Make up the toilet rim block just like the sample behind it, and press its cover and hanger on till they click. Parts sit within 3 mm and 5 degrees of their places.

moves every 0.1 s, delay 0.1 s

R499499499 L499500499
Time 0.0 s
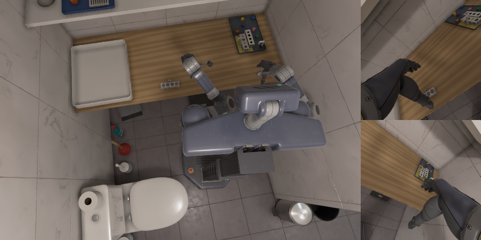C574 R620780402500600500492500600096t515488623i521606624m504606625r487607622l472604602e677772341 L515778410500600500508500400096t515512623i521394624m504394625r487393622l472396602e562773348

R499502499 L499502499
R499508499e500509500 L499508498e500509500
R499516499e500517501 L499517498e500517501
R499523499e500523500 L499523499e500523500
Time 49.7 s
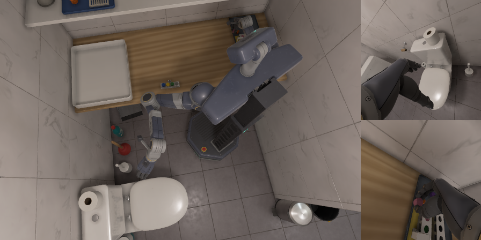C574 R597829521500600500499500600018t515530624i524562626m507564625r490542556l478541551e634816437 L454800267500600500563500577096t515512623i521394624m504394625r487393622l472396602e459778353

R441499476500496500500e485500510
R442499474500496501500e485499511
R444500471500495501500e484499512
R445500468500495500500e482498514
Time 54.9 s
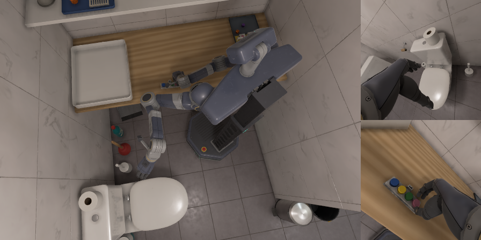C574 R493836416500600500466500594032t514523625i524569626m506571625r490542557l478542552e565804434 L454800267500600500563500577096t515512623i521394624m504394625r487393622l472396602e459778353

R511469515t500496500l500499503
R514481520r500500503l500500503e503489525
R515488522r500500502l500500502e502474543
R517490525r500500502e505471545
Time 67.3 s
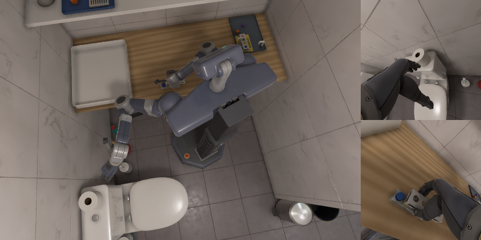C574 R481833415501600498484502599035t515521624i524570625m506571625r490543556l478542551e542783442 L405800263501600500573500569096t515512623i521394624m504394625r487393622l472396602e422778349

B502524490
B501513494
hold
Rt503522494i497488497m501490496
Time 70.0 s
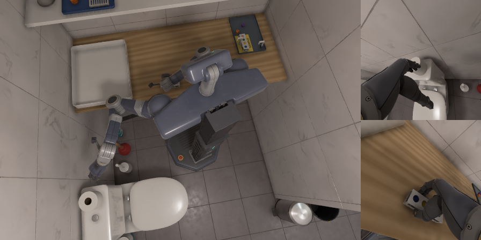C574 R473841414502600498487502599041t515518624i524574625m506574625r490543556l478542551e537787436 L393800263500600500575500566096t515512623i521394624m504394625r487393622l472396602e411778348

Rt500497500i500505500m500504500r500499504l500499503
Rr500498507l501498506
Rr500499504l500499503
R501498500r500501503l500500503
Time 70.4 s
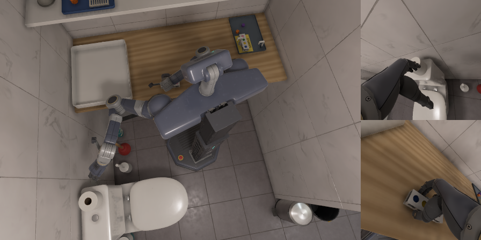C574 R473841414502600498487502599050t515514624i523579625m506579625r490541562l478540556e537787436 L393800263500600500575500566096t515512623i521394624m504394625r487393622l472396602e411778348

R501492500r500500502l500500502
R503486502r500500502e499492504
R510486511e509491511
R517490521r500499501l501500501
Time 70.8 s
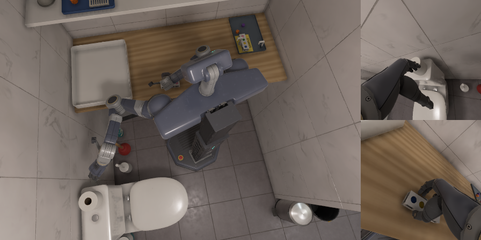C574 R474838415502600498487502599050t515514624i523579625m506579625r490541564l478539558e537785437 L393800263500600500575500566096t515512623i521394624m504394625r487393622l472396602e411778348

R517496521r500499501
R513501515r500499501
R507504507r500500501l500500501
R502505502
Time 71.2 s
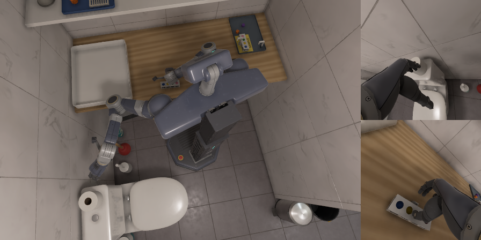C574 R480837423502600498487503599050t515514624i523579625m506579625r490540565l479539559e545784442 L393800264500600500575500566096t515512623i521394624m504394625r487393622l472396602e411778348

R500505500
R501507499
R502510499
R502513499
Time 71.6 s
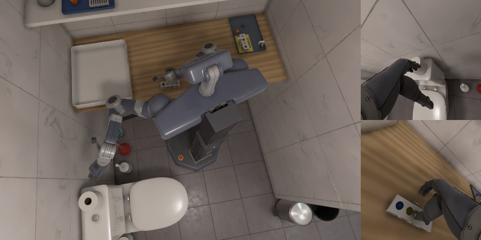C574 R480838423502600498487503599050t514514624i523579625m506579625r490540566l479539560e546784442 L393800263500600500575500566096t515512623i521394624m504394625r487393622l472396602e411778348

R502516499
R503518499t502501501
Rt503502501
R503517498t504503501
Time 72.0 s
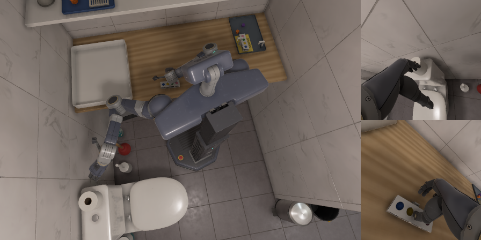C574 R479838423501600495487505599051t513513623i523579625m506579625r490540566l479539560e547785442 L393800263500600500575500566096t515512623i521394624m504394625r487393622l472396602e412778348

R503514498e494501497
R503510498t504503502 L500499501
R503506498t504503502
R503502498t504503502
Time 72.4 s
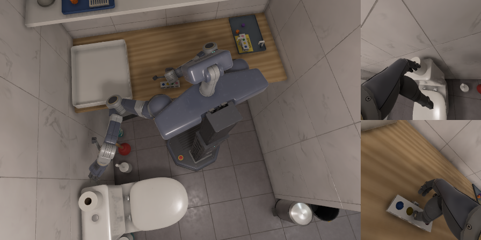C574 R480838423502600495486505599050t514514624i523579625m506579625r490540566l479539560e547784443 L393800263500600500575500566096t515512623i521394624m504394625r487393622l472396602e412778348

R502498498t504502501
R501493499
R501487499
R502485499t498499499
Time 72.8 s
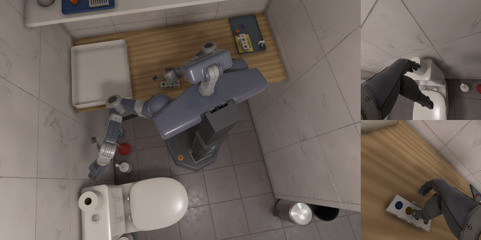C574 R480836423502600497487503599048t518516626i523579625m506579625r490540566l479539560e546784443 L392800264500600500575500566096t515512623i521394624m504394625r487393622l472396602e411778348

R501490499
hold
hold
hold
hold
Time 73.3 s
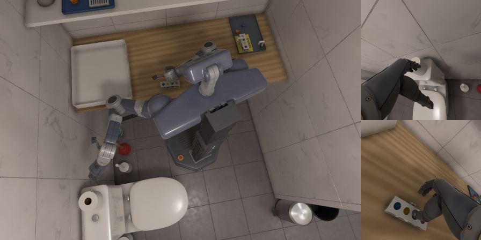C574 R480833423502600498487502599049t516515625i523579625m506579625r490540566l479539560e545783443 L393800263500600500575500566096t515512623i521394624m504394625r487393622l472396602e411778348

R502492500t499504500i500496500m500496500
R503483501t499505500i500495500e498490504
R507470506m500496500e500477511
R513462513t500505499e507460519
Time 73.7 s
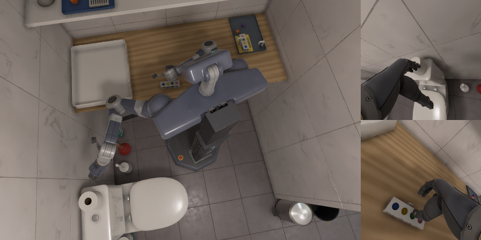C574 R480828423502600498487502599042t515518625i523575625m506576625r490540566l479539560e545781444 L393800263500600500575500566096t515512623i521394624m504394625r487393622l472396602e411778348

R526468526t502520496i499491499m500491498r500500498l500500498e525448525
R539480539t500505499i500497500m500498500r500500499l500499500e549457524
R545491546t501516496i500491498m500491498r500500498l500500498e564476516
R545498548500499500500t499490502i501504501m500503502r500500501l500500501e570488507
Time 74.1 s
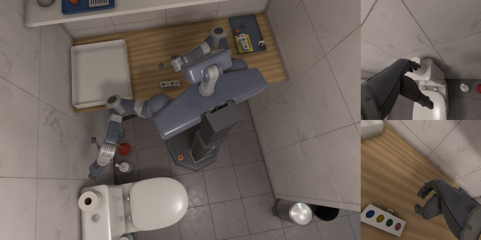C574 R492816436502600498487502599025t516530623i523570625m506570624r490540565l478539559e557763453 L392800263500600500575500566096t515512623i521394624m504394625r487393622l472396602e411778348

R543500550m500503501e568491499
R542500550e566497492
R542499551
R543499550
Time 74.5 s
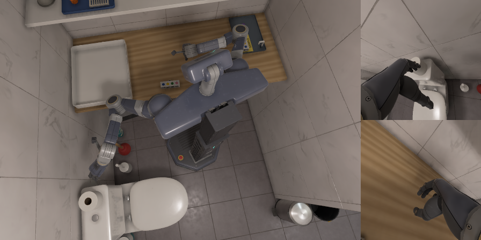C574 R511816458502600498486503599036t515522624i524573626m506572625r490540566l478539560e586759454 L393800263500600500575500566096t515512623i521394624m504394625r487393622l472396602e411778348

R545499549501499501500e552494478
R547500547e548492476
R550500543e542492475
R553500539e537493474
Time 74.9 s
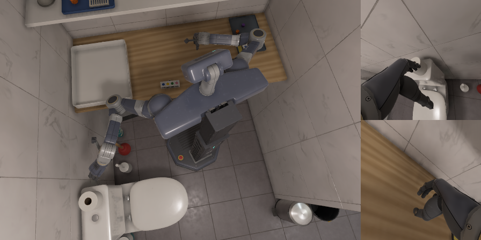C574 R530816480501600498485502599037t515521624i524573626m506573625r490540566l478539560e610757445 L393800263500600500575500566096t515512623i521394624m504394625r487393622l472396602e411777348

R556499535501500500500e534495472
R558499530e532497470
R561499524501499500500e530495468
R563499518e527496467
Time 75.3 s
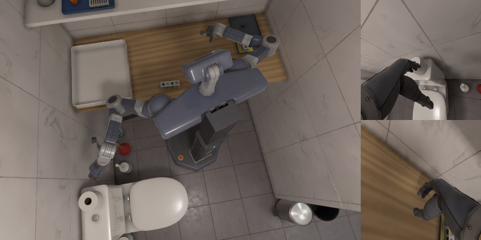C574 R554816495501600499484501599037t515521624i524573626m506573625r490540566l478539560e625754433 L393800263500600500575500566096t515512623i521394624m504394625r487393622l472396602e411778348

R564500512e525498465
R565500508e523497464
R566500503500499500500e520497464
R566500499e517501464
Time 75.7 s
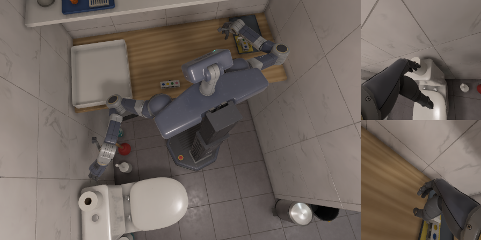C574 R582816501501600499484501599037t515521624i524573626m506573625r490540566l478539560e636752418 L393800263500600500575500566096t515512623i521394624m504394625r487393622l472396602e412778348

R566499497e514503465
R565500495501499501500e511503468
R565500493
R566499493
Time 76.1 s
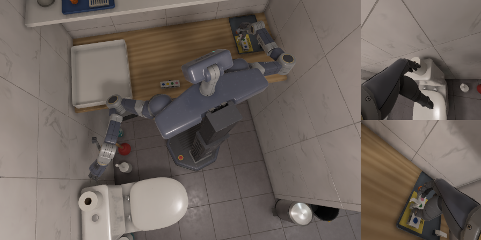C574 R611816500500600500483500598037t515521624i524573626m506573625r490540566l478539560e643753403 L393800264500600500575500566096t515512623i521394624m504394625r487393622l472396602e411778348

R565499494
R564500495e500512492
R558503497e499508499
R549507499
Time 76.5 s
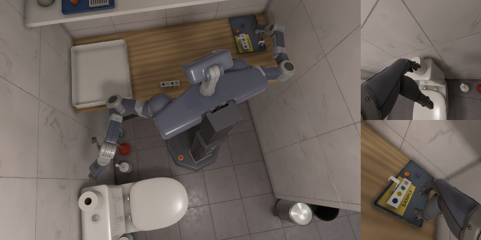C574 R639816498499600500483500598037t515521624i524573626m506573625r490540566l478539560e644759396 L393800263500600500575500566096t515512623i521394624m504394625r487393622l472396602e411778348

R533510501
R518510501
R507506500
hold
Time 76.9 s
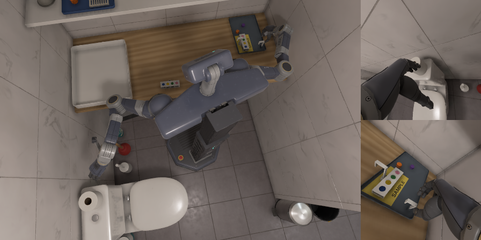C574 R651820499500600500482500598037t515521624i524573626m506573625r490540566l478539560e643763398 L393800264500600500575500566096t515512623i521394624m504394625r487393622l472396602e411778348

hold
hold
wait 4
R499499499
hold
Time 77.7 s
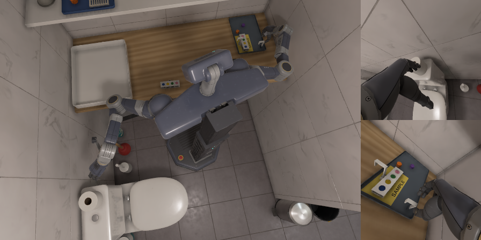C574 R651821499500600500482500598037t515521624i524573626m506573625r490540566l478539560e643763398 L393800264500600500575500566096t515512623i521394624m504394625r487393622l472396602e411778348

hold
hold
R500507499t500506500i500494500m500495500
R499514498501499500500
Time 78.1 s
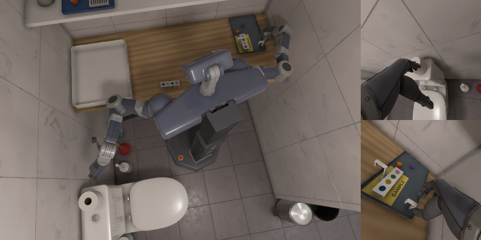C574 R651821499500600500482500598036t515521624i524573626m506572625r490540566l478539560e643763398 L393800264500600500575500566096t515512623i521394624m504394625r487393622l472396602e411778348

R499517498t500506500i500494500m500495500
R500514499t500505500i500493500m500495500
R500508499t500504500i500494500m500495500
Rt500504500i500493500m500495500
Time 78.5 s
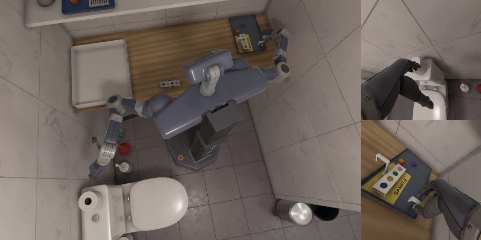C574 R651828498500600501481499598021t515529625i524564626m506565625r490540566l478539560e642767398 L393800264500600500575500566096t515512623i521394624m504394625r487393622l472396602e411778348

Rt500504500i500493500m500495500
R500499499t500505500i500493500m500495500
Rt500505500i500493499m500495500
Rt500500499i500498499m500495500
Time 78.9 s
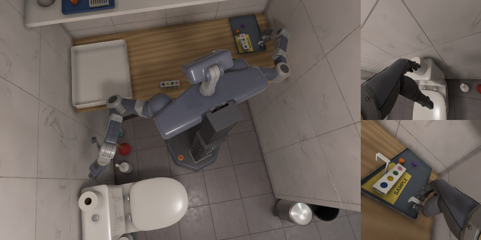C574 R651828498500600501481499598010t515533625i524557626m506559625r490540566l478539560e642768398 L393800264500600500575500566096t515512623i521394624m504394625r487393622l472396602e411778348

Rt500500499m500495500
Rt500504499i499497499m500499500
Rt501510498i499495499m500499499r500500499l501500499
Rt501515496i498493498m500497497r500500497l501500497
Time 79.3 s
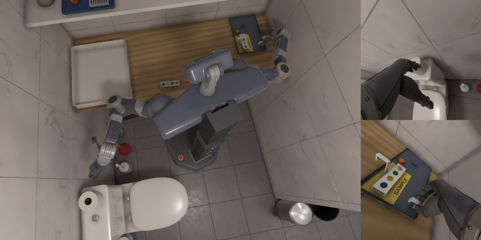C574 R651828498500600501481499598009t515532625i524556626m506556626r490540566l478539560e642768398 L393800264500600500575500566096t515512623i521394624m504394625r487393622l472396602e411778348

Rt501516495i498492497m499495497
Ri498491497m499494497r500500497l501500497e498507501
Rt502514496r500500497l501500498e495517501
Rl500500498e492524502
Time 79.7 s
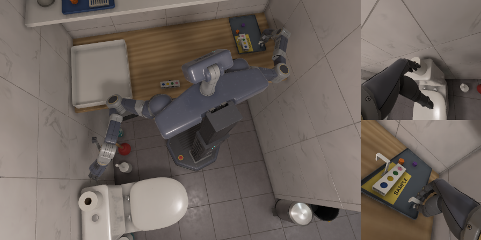C574 R651828498500600501481499598007t514534624i524556626m506557625r490540562l479539556e641769398 L393800264500600500575500566096t515512623i521394624m504394625r487393622l472396602e411778348

Rr500500497l500500498e490526503
Re489524504
R500499499r500501497l500501498e488523506
Re487522507
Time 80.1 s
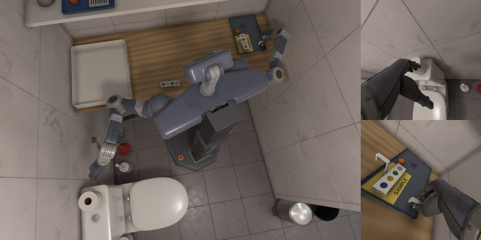C574 R651828498500600501481499598007t515534624i524555626m506556625r490540559l479539554e637779399 L393800264500600500575500566096t515512623i521394624m504394625r487393622l472396602e412778348

Re486521508
Rr499501498l500501498e485519510
Re484518511
Re484516512
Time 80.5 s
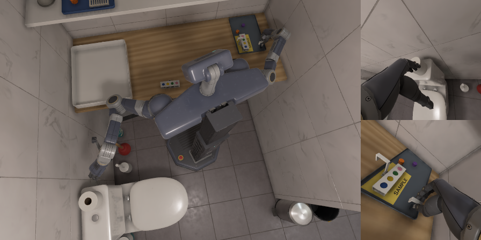C574 R651828498500600501481499598007t515534625i524555626m506556625r490541557l478541552e631789402 L393800264500600500575500566096t515512623i521394624m504394625r487393622l472396602e411778348

Rr500502499l500501500e484514512
Re484513513
Re484512514
Re483510514
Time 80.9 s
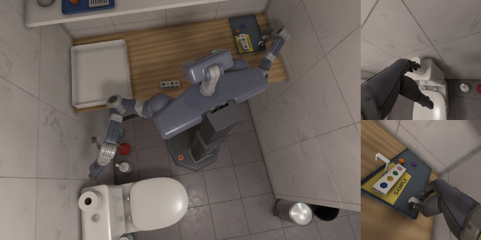C574 R651828498500600501481499598007t515534625i524555626m506556625r490543556l478542551e624795407 L393800264500600500575500566096t515512623i521394624m504394625r487393622l472396602e412778348

Re483508515
Re483506515
Re484505515
Re484504516
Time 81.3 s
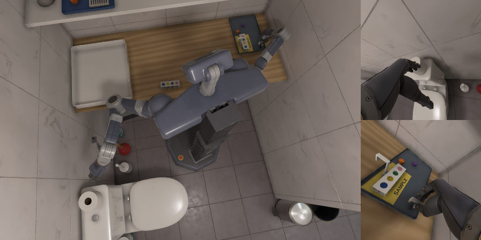C574 R651828498500600501481499598007t515534625i524555626m506556625r490543556l478542551e616799414 L393800264500600500575500566096t515512623i521394624m504394625r487393622l472396602e411778348

Re484502517
Re484500517
Re484499517
Re484498517
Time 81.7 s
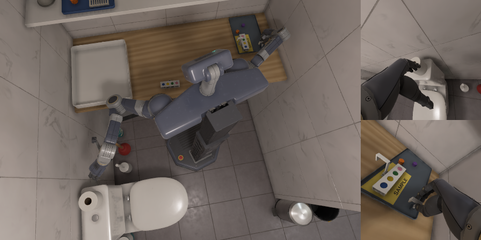C574 R651828498500600501481499598007t515534625i524555626m506556625r490543556l478542551e609800420 L393800264500600500575500566096t515512623i521394624m504394625r487393622l472396602e411778348

Re485497517
Re485495517
Re485493517
Re486492517
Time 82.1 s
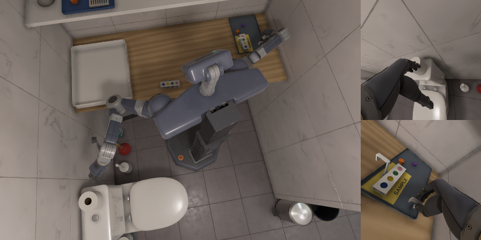C574 R651828498500600501481499598007t515534625i524555626m506556625r490543556l478542551e602799428 L393800264500600500575500566096t515512623i521394624m504394625r487393622l472396602e411778348

R500498499e487491516
R500492499e493492511
R500485499e499493506
R500477499
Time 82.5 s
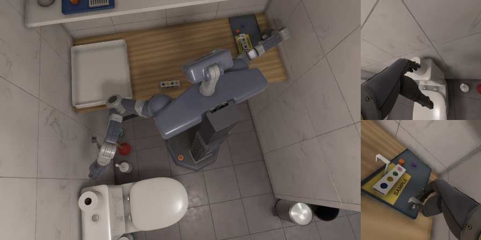C574 R651826498500600501481499598007t515534625i524555626m506556625r490543556l478542551e597795434 L393800264500600500575500566096t515512623i521394624m504394625r487393622l472396602e411778348

R499471499
R495462499
R488455499
R472461498
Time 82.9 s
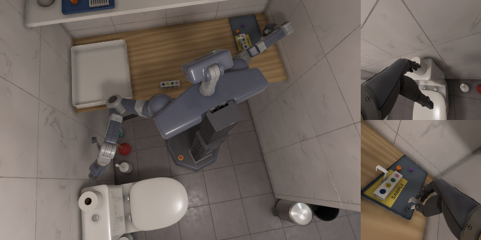C574 R649812498500600501481499598007t515534625i524555626m506556625r490543556l478542551e598792436 L393800263500600500575500566096t515512623i521394624m504394625r487393622l472396602e411778348

R457473498
R446486498
R442495499
R441500500
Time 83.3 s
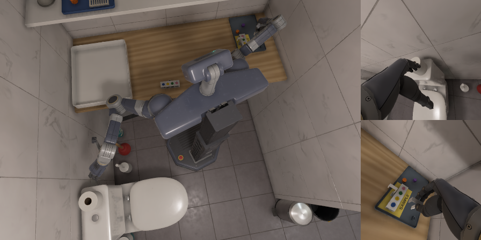C574 R630802498501600501481499598007t515534625i524555626m506556625r490543556l478542551e589794438 L393800264500600500575500566096t515512623i521394624m504394625r487393622l472396602e411778348

R442501501e463515494
R442500502
R442500502499501500500
R442500501499504500500
